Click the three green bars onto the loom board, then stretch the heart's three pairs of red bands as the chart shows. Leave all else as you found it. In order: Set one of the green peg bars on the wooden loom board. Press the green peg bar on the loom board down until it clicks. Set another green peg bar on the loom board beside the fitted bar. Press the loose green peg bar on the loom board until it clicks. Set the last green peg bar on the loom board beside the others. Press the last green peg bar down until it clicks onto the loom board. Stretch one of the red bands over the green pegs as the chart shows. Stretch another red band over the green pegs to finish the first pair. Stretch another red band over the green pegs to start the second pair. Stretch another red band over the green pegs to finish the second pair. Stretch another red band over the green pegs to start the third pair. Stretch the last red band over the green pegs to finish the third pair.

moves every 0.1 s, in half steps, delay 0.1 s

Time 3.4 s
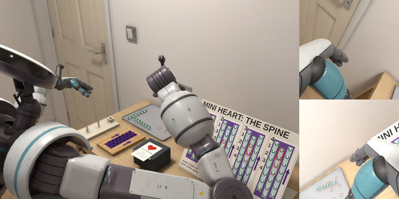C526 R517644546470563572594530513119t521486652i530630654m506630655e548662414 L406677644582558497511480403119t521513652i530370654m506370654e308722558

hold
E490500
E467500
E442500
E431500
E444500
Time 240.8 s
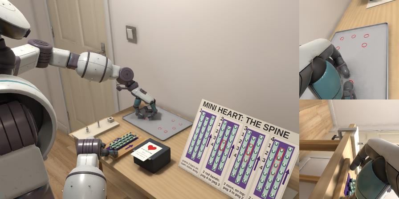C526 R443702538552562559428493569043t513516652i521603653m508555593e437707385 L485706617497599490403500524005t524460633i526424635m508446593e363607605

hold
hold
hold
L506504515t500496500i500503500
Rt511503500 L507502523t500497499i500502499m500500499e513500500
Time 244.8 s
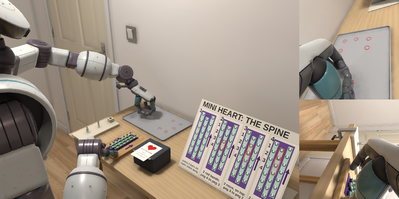C526 R443702539551562560428493569043t513515651i521603653m508555593e437707385 L486703617500599489403502524000t524452633i528437635m508446580e362607605

Lm500499500
Lt501496499m500500502
hold
Lt501497499m500500502
Li500503499m500500502
hold
L496492492500502500500m500501502
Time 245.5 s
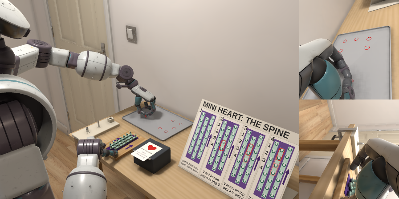C526 R443702539551562560428493569043t513515651i521603653m508555593e437707385 L486703617500599489403502524000t524452633i529437635m508445582e362607605

L490468473500506500500
Ri505494501 L483456452501510498500e465468505
L475462430501512498500m500500501e459468503
L469478417500512500500e458478500
L469492413501512498500e460486499
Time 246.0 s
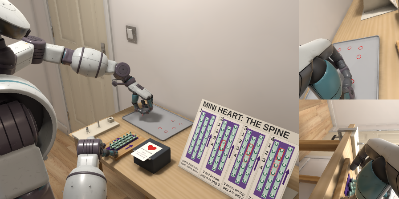C526 R443702539551562560428493569043t513515651i521603653m508555593e437707385 L482695607500600490405503531000t524452634i528437635m508446584e355601606

L467504410501514498500e465492498
L467502410501514498500e469494498
L467502410498514499500m500500501e469494498
L466504408498512499500e475496498
L467504410501512498500e482496498
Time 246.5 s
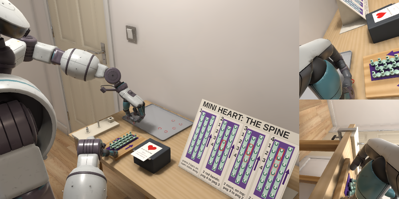C526 R443702538551562560428493569043t513515651i521603653m508555593e437707385 L472694582501600492409504542000t524452634i528437635m508446585e345598605

L468502415501512498500e482496498
Rt511504502 L474502428498510499500e490498499
L480504447498508499500
L488504466500506500500
Ri506493501
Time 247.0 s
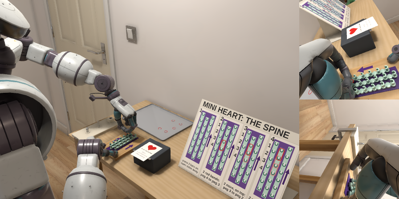C526 R443702538551562560428493569043t513516652i521603653m508555593e437707385 L464694561502600493414506551000t524452634i528437635m508446585e341597605

hold
Rt511503500
hold
L501502503
Rt511503500 L505504498
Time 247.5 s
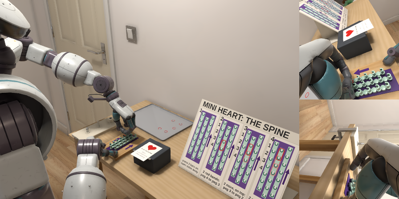C526 R443702539551562560428493569043t513515652i521603653m508555593e437707385 L464694559502600493415505552000t524452634i528437635m508446585e341597605

L512508489
L513516487
L506524494
Rt511503501 L501524503498500499500
Ri506494500 L498520506
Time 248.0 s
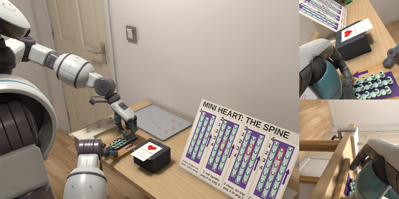C526 R443702538551562560428493569043t513515651i521603654m508555593e438707385 L465697556502600493415505552000t524452634i528437635m508446585e344599605

L496514507
Ri505494500 L490508511
L485502518
Ri505494500 L485504520
L485504518
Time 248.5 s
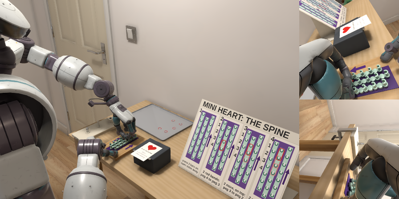C526 R443702539551562560428493569043t513515651i521603653m508555593e437707385 L463699558502600492415506552000t524452634i528437635m508446585e341600605

L486504516
L488504515
L488506515e490494499
L491506514
L497504509
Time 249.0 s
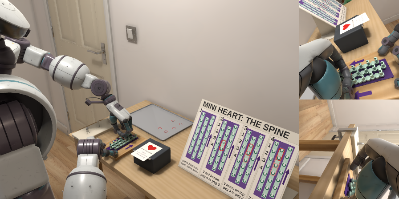C526 R443702539551562560428493569043t513515651i521603653m508555593e437707385 L459700562502600492415506552000t524452634i528437635m508446585e337599604

Rt510504501i505494501
hold
hold
Rt511503501 L503500503499502502500t501496498i501504497
L506498500t502492495i502509494
L508498496t503486492i503514491m500500498
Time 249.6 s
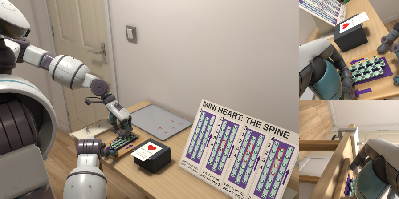C526 R443702539551562560428493569043t513515651i521603653m508555593e437707385 L459700563502600492415505552000t524451633i528436636m508446585e337599604

L508500494t502489494i502511493m500500496
L506500489t501490495i501510494
L503500486m500500497
L499500485t502489495i502511493m500499497
L496498482
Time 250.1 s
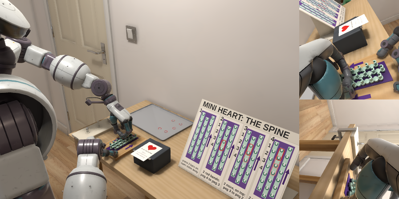C526 R443702539551562560428493569043t513515651i521603653m508555593e437707385 L460699559502600492415505552000t525451633i530437635m508446581e338599605

L498496482t501489494
L499496485i501512492
L499498485t501488494
L499500485
L499502485t502488493
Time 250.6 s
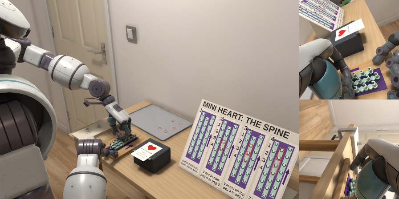C526 R443702539551562560428493569043t513515651i521603653m508555593e437707385 L459698554502600492415505552000t524450633i528437635m508445579e338599605

L498502487t503487493i503513491
L497506490
L496508492i503514491
L497510497t503486493
L500510500t503485491i504515489
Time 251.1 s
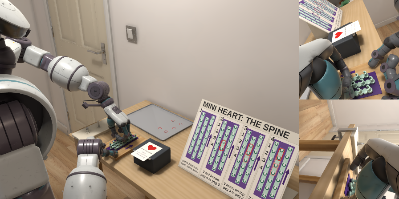C526 R443702539551562560428493569043t513515651i521603653m508555593e437707385 L458698551502600492415505552000t524450633i528437636m508445579e338599605

Lt503484491i504516489
Lt503483490i504517488
L499502502
hold
Rt512503501
hold
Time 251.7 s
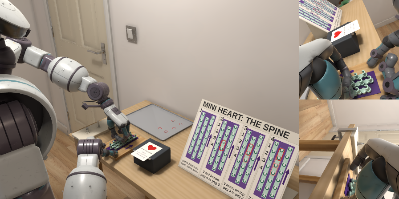C526 R443702539551562560428493569043t513515651i521603653m508555593e437707385 L458699551502600492415506552000t524450633i528437635m508445579e338600604

L499502504502500501500
L496502507
L490502509500494500500
L489504513500488500500e482490498
L489502513500480500500
L490502511499476502500
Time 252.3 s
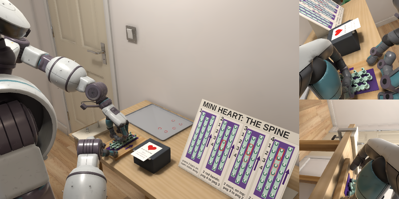C526 R443702539551562560428493569043t513515651i521603653m508555593e437707385 L456699553502600493413505549000t523450633i528437635m508445579e336598604

L490504509499472502500
L492502510500466500500
L494502511500464500500
L496502511500464500500
L497504509500462500500
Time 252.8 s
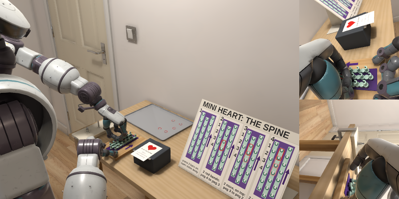C526 R443702539551562560428493569043t513515651i521603653m508555593e437707385 L454699555503600493403505522000t523450633i528437635m508445579e329600603

Rt512502501 L500504506502462501500
L500502506502462501500t504484491
L500504506500464500500
L502504507500464500500
L502504507502462501500
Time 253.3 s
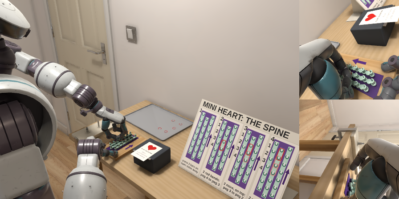C526 R443702539551562560428493569043t513515651i521603653m508555593e437707385 L453699556505600495401504487000t523450632i528437635m508445579e326605601

L502504507502462501500
L502504505502464501500e522514503
L502504505502464501500
L501504504502464501500
L501504503502464501500
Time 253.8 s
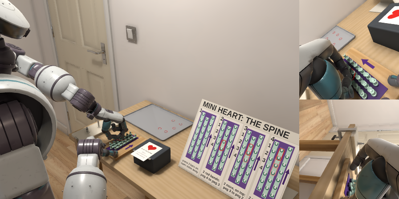C526 R443702539551562560428493569043t513515651i521603653m508555593e437707385 L454699557507600497411505454000t523450632i528437635m508445579e330609601

L501504503502464501500
L501504503501474503500
L501504503
L501504503500498500500
hold
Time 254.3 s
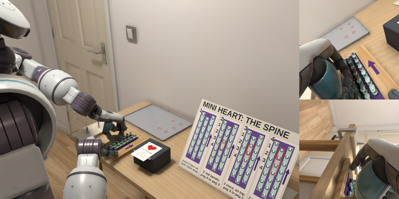C526 R443702539551562560428493569043t513515651i521603653m508555593e437707385 L454699557507600499426505433000t523450632i528437635m508445579e336614602

hold
L505504504499498504500
L509502503496494507500
L511502504496492505500
L513504505499490502500
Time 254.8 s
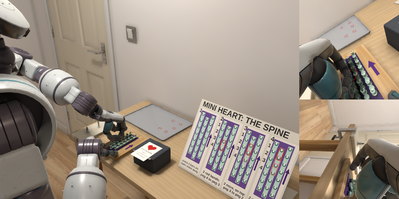C526 R443702539551562560428493569043t513515651i521603653m508555593e437707385 L454699557506600498428503431000t523450632i528437635m508445579e338615602

L509504503
L506504502
hold
Lt503489495i502509494m500500501
Lt503490496i502508495
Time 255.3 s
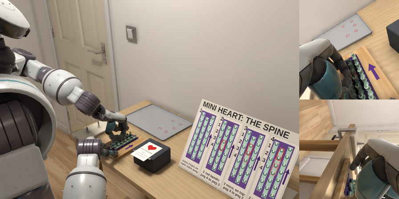C526 R443702539551562560428493569043t513515651i521603653m508555593e437707385 L456699557505600498431502428000t523450632i528437635m508445579e341616602

L501504503499498502500t503490495i502508494m500500502
L503502503t503489494i502510493
L516496514498506499500t502492496i499507495m500501503e503486503
L535486529498514499500t501499499i499500498m500501507
L556486547498524499500t501506501i499492500m500501509
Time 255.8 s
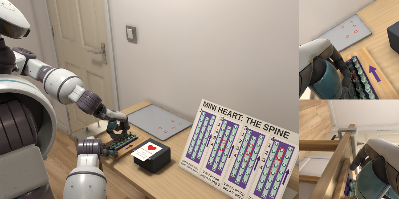C526 R443702539551562560428493569043t513515651i521603653m508555593e437707385 L458698559505600498429502430000t523450632i528436635m508445582e342615603

L572494561496530499500t501507501i499492500m500500505
L580500568496532499500m500500503e521480507
L582500568496534499500m500500503e532480507
L583500567494534498500i500499501e538482507
L580502568495532496500m500500503e542484506
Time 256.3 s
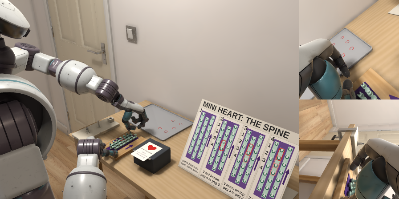C526 R443702539551562560428493569043t513515651i521603653m508555593e437707385 L478697574502600494412499453000t524456633i527428635m509446591e347610604

L582502568497532497500
Ri506494501 L582500568497534497500
L579508565497534497500
L571518558497532497500e568494498
L551534543497520497500e556506496
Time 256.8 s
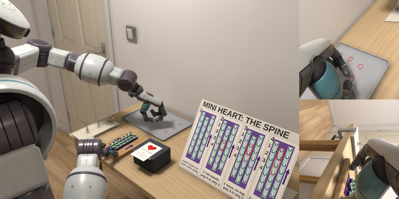C526 R443702539551562560428493569043t513515651i521603653m508555593e437707385 L499698591500600491401499483000t524457633i527427636m509446593e363606605

Rt511502500 L528546524e534518495
Ri505494501 L509540511
L502518505
hold
hold
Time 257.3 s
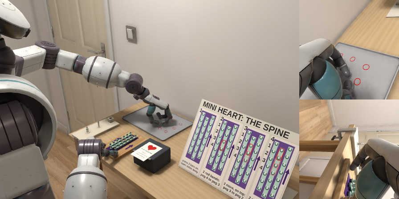C526 R443702539550562560427492568044t513514651i521603654m508555593e438707385 L504705595501599490401500489000t524457633i527427636m509446593e371609604

Ri505495500 L503510491501500498500
Rt512503501 L507518481501502496500
L505518487
L503514497499500497500
Rt512504502 L502514501
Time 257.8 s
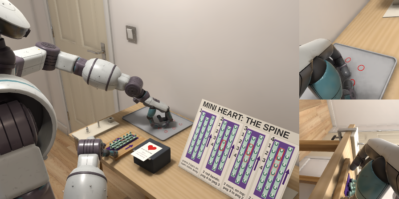C526 R443702539551562560428493569044t513515651i521603653m508555593e438707385 L505707592503600490401502490000t524457633i527427636m509446593e372610604

L499516502
L501510503
hold
hold
Ri505495501 L501506503
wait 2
Lt500497501i500504500
Rt511502500i505495500 Lt500495501i500505500
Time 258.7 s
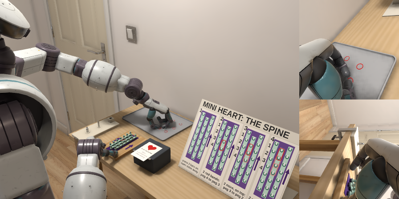C526 R443702538551562560428493569043t513516652i521603653m508555593e437707385 L505709592503599490401502489000t524457633i527427636m509446593e372611604

Lt500495500i500505500
L503508503t500501500i501505500
Li501505499
Li501505499
Lt500497499i500502499
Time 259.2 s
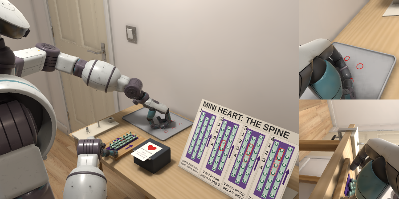C526 R443702539551562560428493569043t513515651i521603653m508555593e437707385 L505709592503599490401502489000t524456633i528435635m509446593e371611604

Lt501490496i501507496m500500497
Lt502483492i502513491m500501496
L503500503t502484493
L504492501t501488495i501508495m500500496
Rt512503501 L504486501t500491497i500506497m500500496
